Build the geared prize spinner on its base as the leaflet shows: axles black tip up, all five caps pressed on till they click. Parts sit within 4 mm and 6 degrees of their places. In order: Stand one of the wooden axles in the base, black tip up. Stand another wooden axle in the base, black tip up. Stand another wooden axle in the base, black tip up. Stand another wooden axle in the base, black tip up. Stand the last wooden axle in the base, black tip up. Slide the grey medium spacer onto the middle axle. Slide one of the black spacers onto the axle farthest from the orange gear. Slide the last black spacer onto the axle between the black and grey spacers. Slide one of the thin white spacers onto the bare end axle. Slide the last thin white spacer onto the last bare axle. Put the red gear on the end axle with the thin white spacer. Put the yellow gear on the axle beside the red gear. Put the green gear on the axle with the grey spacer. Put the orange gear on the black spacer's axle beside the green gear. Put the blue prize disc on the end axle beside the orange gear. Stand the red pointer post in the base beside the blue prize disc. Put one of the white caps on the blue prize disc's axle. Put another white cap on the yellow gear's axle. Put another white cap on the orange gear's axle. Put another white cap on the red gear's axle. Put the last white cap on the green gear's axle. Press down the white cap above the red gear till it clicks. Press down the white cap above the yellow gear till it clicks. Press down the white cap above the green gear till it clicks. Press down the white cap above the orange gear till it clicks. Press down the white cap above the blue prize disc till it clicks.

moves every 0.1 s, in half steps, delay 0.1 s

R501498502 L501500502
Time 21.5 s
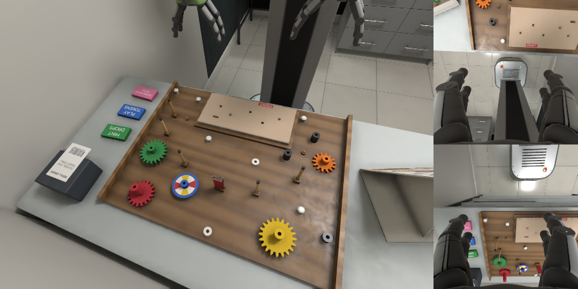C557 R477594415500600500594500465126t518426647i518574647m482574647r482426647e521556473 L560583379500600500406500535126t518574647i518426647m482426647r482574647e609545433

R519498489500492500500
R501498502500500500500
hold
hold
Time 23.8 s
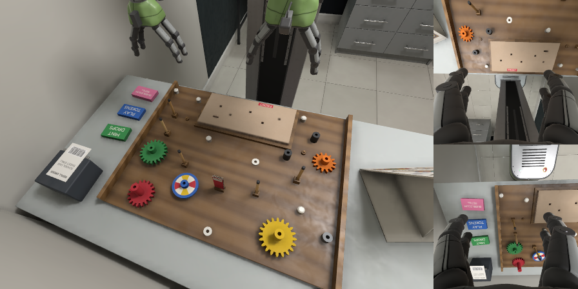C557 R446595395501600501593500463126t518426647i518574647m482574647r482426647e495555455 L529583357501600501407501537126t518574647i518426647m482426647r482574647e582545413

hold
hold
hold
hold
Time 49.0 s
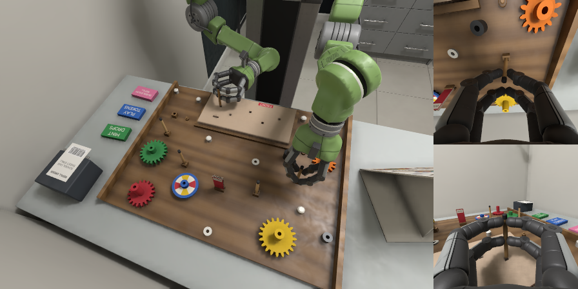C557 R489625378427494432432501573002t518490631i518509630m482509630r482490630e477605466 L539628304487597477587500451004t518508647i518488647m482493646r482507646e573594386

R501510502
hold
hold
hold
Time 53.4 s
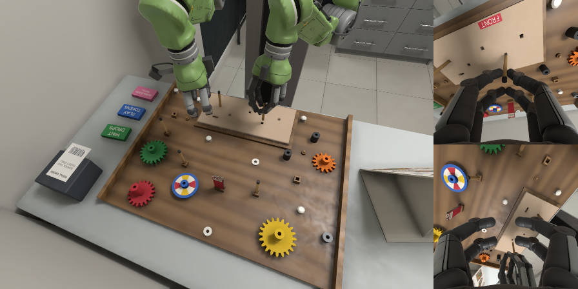C557 R479606347514599500501500600029t518477631i518522630m482523630r482477630e487567419 L521618354483597481575500434004t518508647i518488647m482493646r482507646e580597412

R466520488495582484500e482534513
R464522489498582497500e494540515 Le500496500
R463524491500584500500e499532518
R458522494498584501500e501522522
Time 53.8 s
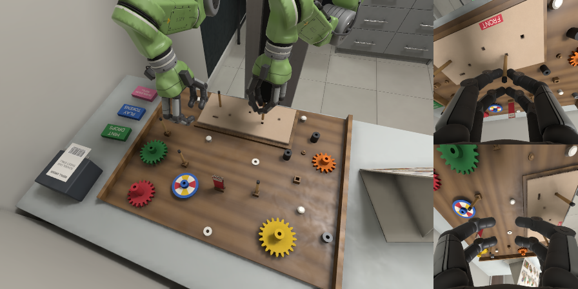C557 R472610343521597486557500582029t518477631i518522630m482523630r482477630e483572422 L521618354483597481575500434004t518508647i518488647m482493646r482507646e580597412

R454524499498582501500e502522523
R451522505498582501500
R449522509500582500500
R445522514500580500500
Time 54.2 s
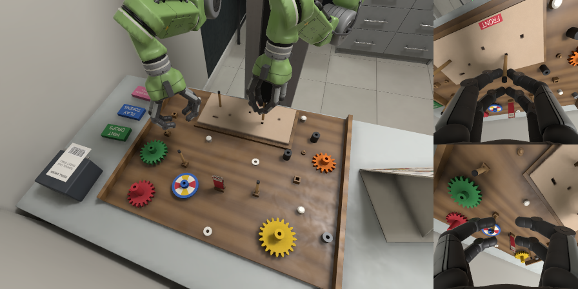C557 R462615343510597476593500536029t518477631i518522630m482523630r482477630e483576426 L521618354483597481575500434004t518508647i518488647m482493646r482507646e580597412

R442522519501578502500
R441522525500572503500
R443520531498564501500
R453516531498548501500
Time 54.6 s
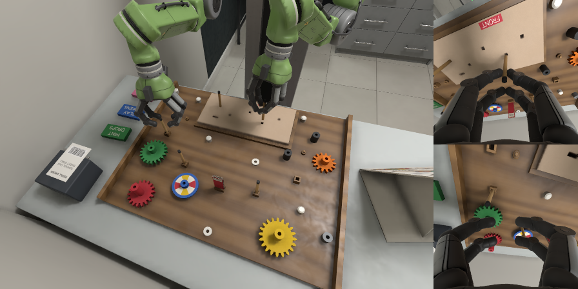C557 R449620347496597474599500483029t518477631i518522630m482523630r482477630e483578430 L521618354483597481575500434004t518508647i518488647m482493646r482507646e580597412

R464512525500532500500
R481506514501516502500
R493502508
hold
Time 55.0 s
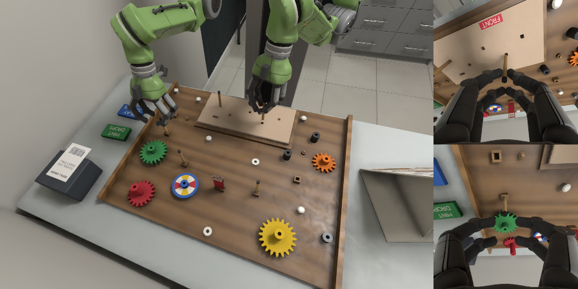C557 R442622351490597476593500463029t518477631i518522630m482523630r482477630e483579433 L521618354483597481575500434004t518508647i518488647m482493646r482507646e580597412

hold
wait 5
Rt500497503i500504504m500503504r500496504
Rt500484512i500516513m500516513r500484513
Rt500470516i500535517m500535517r500465517
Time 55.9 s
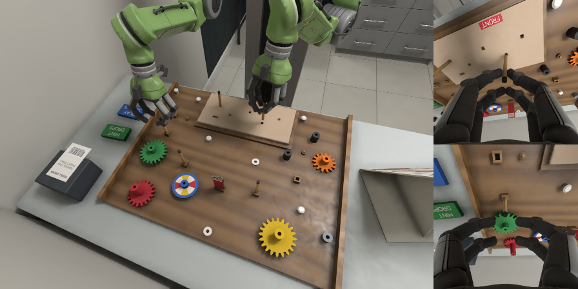C557 R442622351490597476593500463030t518477632i518523631m482523631r482477631e483579433 L521618354483597481575500434004t518508647i518488647m482493646r482507646e580597412

Rt500461512i500544511m500544511r500456511
Rt500466504i500531504m500531504r500470504
Rt500478499i500519499m500519499r500482499
hold
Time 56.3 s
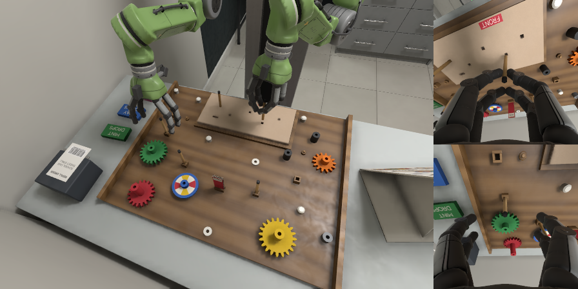C557 R442622351490597476593500463114t518436648i518566648m482567648r482434648e483579433 L521618354483597481575500434004t518508647i518488647m482493646r482507646e580597412

Rr500496499
Rt500502500i500499500m500499500r500500499
R502500503t500510500i500493500m500493500r500507500 L500504500500500503500
R503504508t500513500i500488500m500488500r500512500 L502512499499500506500
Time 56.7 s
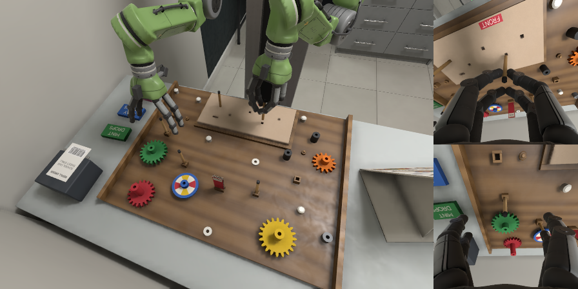C557 R442622351490597476593500463126t518428647i518573647m482573647r482428647e483579433 L521618354483597481575500434004t518508647i518488647m482493646r482507646e580597412

R503512508t500511500i500489500m500490500r500512500 L503514498
R502522506t500507499i500489499m500490499r500511499 L503514500
R502524503t500505500i500489500m500490500r500511500 L501512502
R501518502t500504500i500489500m500490500r500512500 L501512502
